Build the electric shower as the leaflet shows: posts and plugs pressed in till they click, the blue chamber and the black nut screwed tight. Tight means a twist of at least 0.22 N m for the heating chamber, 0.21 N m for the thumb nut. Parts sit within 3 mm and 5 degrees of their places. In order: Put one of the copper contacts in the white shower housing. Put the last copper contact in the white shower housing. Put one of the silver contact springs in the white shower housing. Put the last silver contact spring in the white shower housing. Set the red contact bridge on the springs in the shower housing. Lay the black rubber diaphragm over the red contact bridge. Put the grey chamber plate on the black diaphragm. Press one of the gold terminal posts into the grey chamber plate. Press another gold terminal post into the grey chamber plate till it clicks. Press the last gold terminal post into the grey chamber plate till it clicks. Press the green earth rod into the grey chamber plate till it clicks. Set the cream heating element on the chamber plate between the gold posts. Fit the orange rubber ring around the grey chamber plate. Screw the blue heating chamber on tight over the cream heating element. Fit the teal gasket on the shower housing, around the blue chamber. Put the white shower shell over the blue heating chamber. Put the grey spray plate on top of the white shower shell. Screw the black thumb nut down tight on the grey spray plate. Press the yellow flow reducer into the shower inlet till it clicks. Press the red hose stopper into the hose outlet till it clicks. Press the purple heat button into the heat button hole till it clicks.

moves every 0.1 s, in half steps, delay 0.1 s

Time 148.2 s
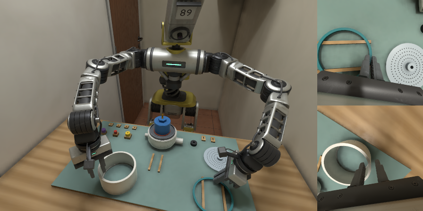C533 R451626337500600500417500444026e438561408 L555642343459589520543500590005e614574392

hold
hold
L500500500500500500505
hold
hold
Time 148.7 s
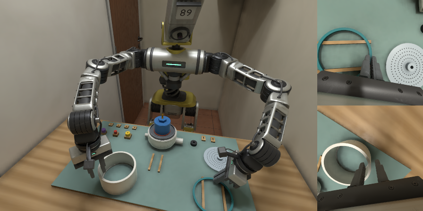C533 R451626337500600500417500444026e438561408 L555642343459589520543500590004e614574392

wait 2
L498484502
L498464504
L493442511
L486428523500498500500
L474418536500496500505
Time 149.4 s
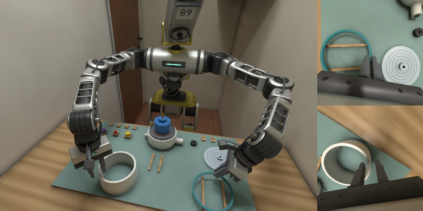C533 R451626337500600500417500444026e438561408 L554633345459589519543500590006e615571393

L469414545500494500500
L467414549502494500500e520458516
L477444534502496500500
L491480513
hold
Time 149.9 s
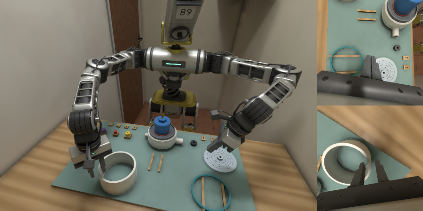C533 R451625337500600500417500444026e438561407 L547614355459589517539500592001e621562396

hold
hold
L500512496500496500508
L503528490500492500520
L506548484500486500500
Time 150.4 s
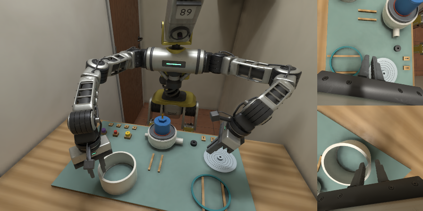C533 R451626337500600500417500444026e438561407 L547617354458589517536499593020e621563396

L504562478500482500504
L504568476500480500500
L504566478498482502500
L504550484498486502500
L503532488500490500500
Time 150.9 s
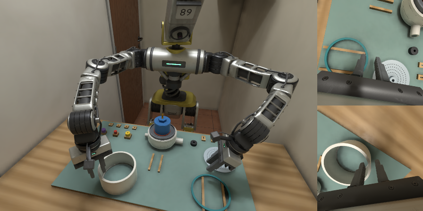C533 R451626337500600500417500444026e438561408 L549633348455589510521500598024e620569396

L503516494500494500500
hold
L500500500
hold
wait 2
L502514502500500500495
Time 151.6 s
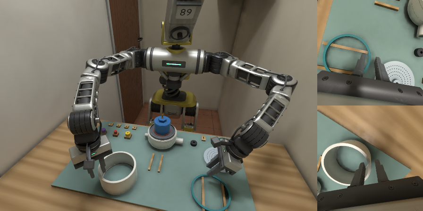C533 R451626337500600500417500444026e438561408 L549635348455589509519500598024e620570396

L504528502
L504534502
L500528500
L500516500
L500506500
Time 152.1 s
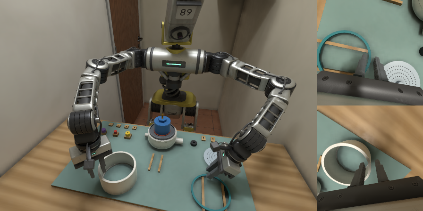C533 R451626337500600500417500444026e438561408 L549642348455589509519500598019e620573396

hold
L500500500500500500495
hold
L500500500500500500496
hold
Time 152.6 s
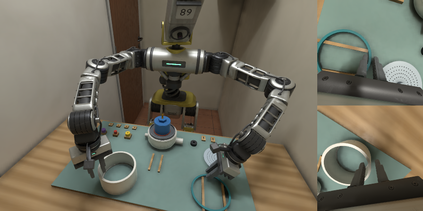C533 R451626337500600500417500444026e438561407 L549642348455589509519500598010e620573396

L500500500500500500497
hold
L500500500500500500497
hold
hold
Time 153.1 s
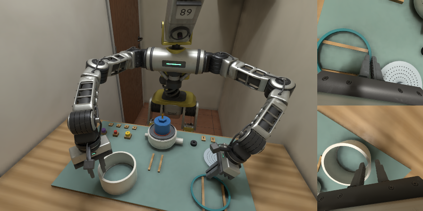C533 R451626337500600500417500444026e438561407 L549642348455589509519500598005e620573396

L500500500500500500505
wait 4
L500480502
L498460504e504476500
L491438511
L483426524
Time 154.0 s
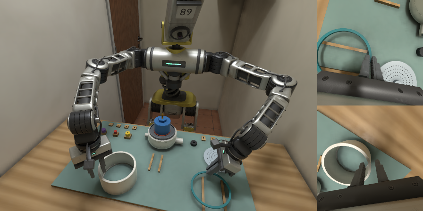C533 R451625337500600500417500444026e438561407 L549636349455589508519500598005e620571396

L476414538
L471408547
L469408551
L465412553
L460420560e498460504
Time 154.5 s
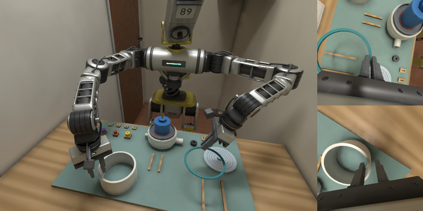C533 R451626337500600500417500444026e438561407 L542613360455589508519500598005e624562399

L455432570
L448450579
L443466587
L441482591
L441494591
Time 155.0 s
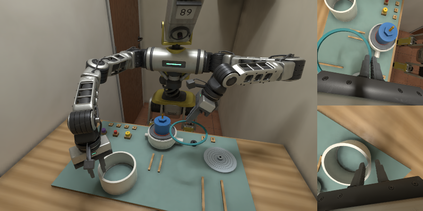C533 R451626337500600500417500444026e438561407 L528599380455589508519500598005e622553399

L440500593e458474480
L440500593e450466479
L440504593
L443514587
L457546566
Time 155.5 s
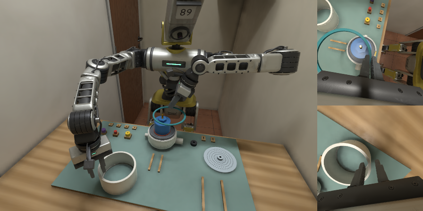C533 R451626337500600500417500444026e438561407 L511600407455589508519500598005e606544392

L474578542
L490590519
L497584506e480536484
L500566500
L500546498
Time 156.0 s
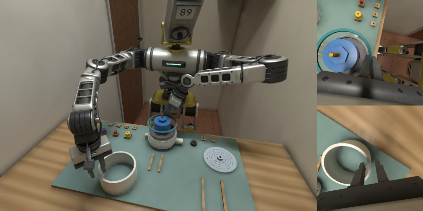C533 R451626337500600500417500444026e438561407 L507620413455589509519500598005e598552386

L502524498
hold
L500500500
hold
R500504500500500500494 L500500500500500498490
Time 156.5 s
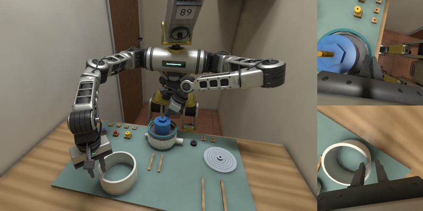C533 R451626337500600500417500444026e438561408 L508623413455589509519500598005e598554386

R502516500 L500502498502500500500
R504530502 L498506496504500500500
R504536502 L500506496506500501500
R502532500 L500506498506500501500
R500520500 L500504500504500500500
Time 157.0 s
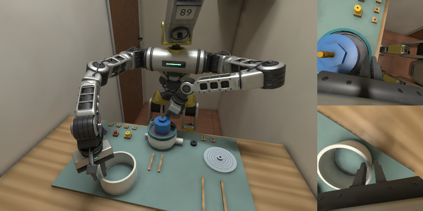C533 R451632337500600500417500444020e438564407 L508624412455589512519497598005e598555386

L500504500504500498500
R500500500
hold
hold
R500500500500500500480
hold
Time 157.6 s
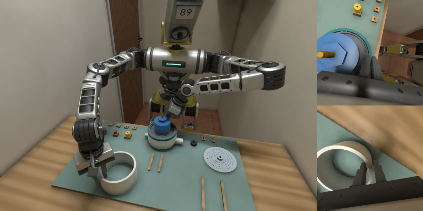C533 R451633337500600500417500444020e439565407 L507625412456589514519494598005e598556386

hold
hold
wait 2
L500500500500500500510
L500500500500500500508
hold
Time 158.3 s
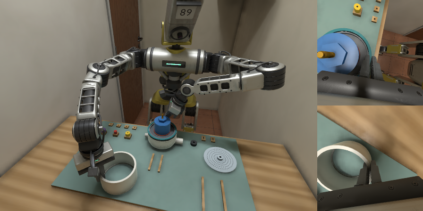C533 R451633337500600500417500444007e439565407 L507625412456589514519494598014e598556386

hold
R500490500 L500492500
R500474500 L502476500
R504452504500498500500 L520468498500500498500
R511434511500496500500 L551476493499500492500
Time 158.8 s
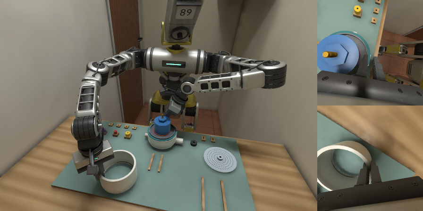C533 R451630337500600500417500444007e438564407 L508622412456589514519494598013e599554386

R520420518500492500500 L578492486495500487500e561480530
R529410527502488498500 L594508481494502483500
R535406532502486498500 L601516472494502481503
R535406532500486500500 L599514458496500481500
R539410536500484500500 L594508445496500481528
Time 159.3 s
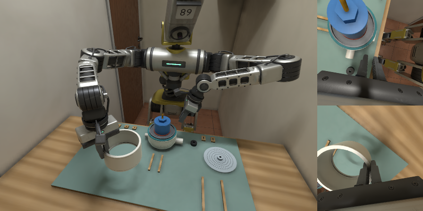C533 R459605344500600499424500435007e434549412 L533622405469595510519496598016e620552397

R542416542502484498500 L591504439494500481500e552502543
R551428549502484498500 L587508434494502481500e539502536
R563444557500484500500 L583514430494502479500e529504527
R570462563500484500500e496464518 L578524423494500479500e517506516
R573480570502484498500 L568532420492500479500e506506503
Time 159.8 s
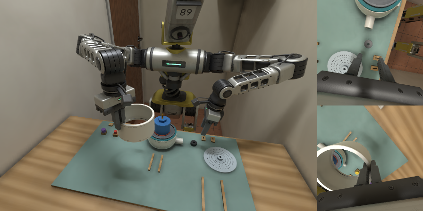C533 R474588358500600499435499424007e432538417 L555625387485599505519498598041e630554406

R575492572502484498500 L558540421494500481500e489506489
R577498572502486500500 L546548424494500483500
R575504570500486500500 L535542435493500485500
R574514568500484498500 L525532454495502489500
R559538554502482498500 L513518473497500494500
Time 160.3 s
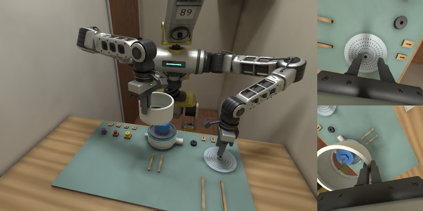C533 R492588375500600499445499417007e433534418 L566635371498600501519500598041e628555403

R537572534502482498500 L503508488
R517590516502486498500e502532482
R504588504500490498500 L500500500
R500570500500494500500
R500550500
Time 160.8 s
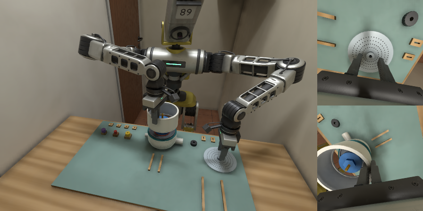C533 R499609381500600500456500410007e435541414 L567636369500600500519500598041e626556402

R500528500
R500512500
hold
hold
hold
R500506502 L500514500500500500494
